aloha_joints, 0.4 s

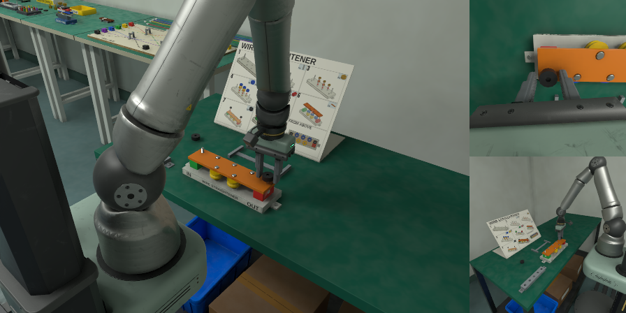R joints 37 27 37 131 -31 31 -163, 415 -30 75, 0 0 -100, -12 99 0, 38. Torso joints 483. Base. Camera -244 -451 627, 66 53 -54, 63 -77 1
[0.643, 0.466, 0.643, 2.280, -0.547, 0.547, -2.838, 0.35, 0.483, 0.000, 0.000, 0.000]

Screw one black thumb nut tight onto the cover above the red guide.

[0.643, 0.464, 0.641, 2.282, -0.544, 0.545, -2.837, 0.00, 0.483, 0.000, 0.000, 0.000]
